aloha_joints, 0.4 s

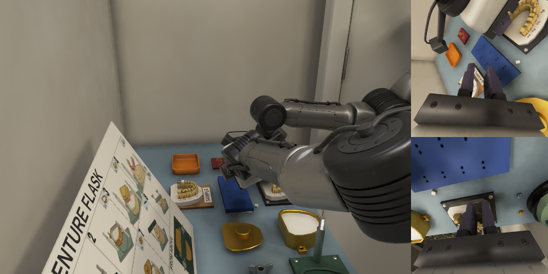R joints 32 -10 -36 68 11 -99 8, 514 42 44, 0 0 -100, 49 -87 0, 13. L joints 53 47 -83 94 92 -22 -100, 544 152 106, 36 -71 -61, -63 30 -72, 21. Torso joints 386. Base. Camera 292 839 501, 41 -82 -39, -90 -44 -1
[0.918, 0.821, -1.449, 1.633, 1.602, -0.390, -1.749, 0.22, 0.550, -0.169, -0.637, 1.193, 0.197, -1.734, 0.148, 0.14, 0.386, 0.000, 0.000, 0.000]

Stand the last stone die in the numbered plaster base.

[0.919, 0.820, -1.449, 1.633, 1.601, -0.390, -1.749, 0.22, 0.549, -0.170, -0.638, 1.179, 0.196, -1.720, 0.146, 0.08, 0.386, 0.000, 0.000, 0.000]
